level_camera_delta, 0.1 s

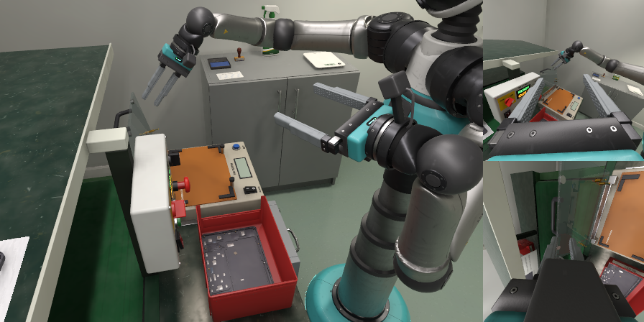R -235 406 811, -60 78 -19, 76 63 15, 24. L 96 256 488, -62 7 78, 74 -27 62, 80. Camera 745, 0 60 80, 100 0 0

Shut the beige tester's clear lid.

R453496506499500506500 L500500500
